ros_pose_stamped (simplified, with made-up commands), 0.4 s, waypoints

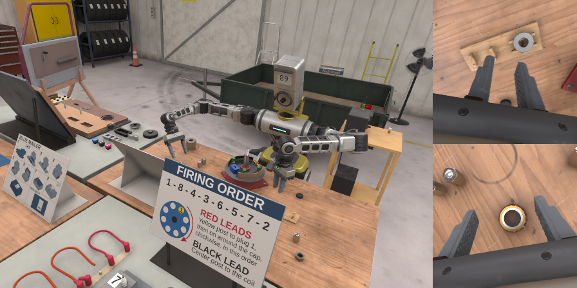R 408 -443 76, 14 53 -84, 96 -26 0, 72. L 461 150 150, 0 0 -100, -51 -86 0, 27. Base. Camera 1434 422 865, -75 -46 -47, -55 83 6
right_pose: {position: {x: 0.4082, y: -0.4427, z: 0.0758}, orientation: {x: -0.762, y: -0.582, z: -0.226, w: 0.173}}
right_gripper: {position: 0.0716}
left_pose: {position: {x: 0.4605, y: 0.1503, z: 0.1504}, orientation: {x: -0.964, y: 0.267, z: 0.000, w: 0.000}}
left_gripper: {position: 0.0274}
base: {forward: 0.0000, left: 0.0000, turn_left: 0.000}

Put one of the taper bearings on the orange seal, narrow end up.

right_pose: {position: {x: 0.4109, y: -0.4491, z: 0.0598}, orientation: {x: -0.767, y: -0.576, z: -0.226, w: 0.169}}
left_pose: {position: {x: 0.4604, y: 0.1505, z: 0.1503}, orientation: {x: -0.964, y: 0.267, z: 0.000, w: 0.000}}
base: {forward: -0.0002, left: -0.0001, turn_left: 0.000}
